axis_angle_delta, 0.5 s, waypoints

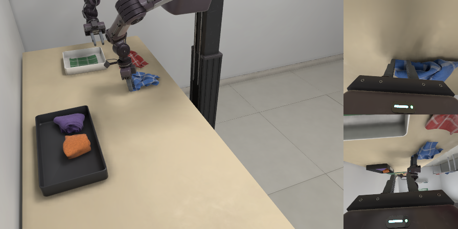R 434 -208 166, 0 87 -50, -100 0 0, 31. L 341 49 15, -13 5 -99, -34 -94 0, 30. Base. Camera 634 1334 803, -30 -74 -60, -93 37 0

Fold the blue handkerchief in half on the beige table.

right position: 0.0 0.0 0.0
left position: 0.0 -0.1 -0.3; gripper: 2.4
base: 0.0 0.0 0.0
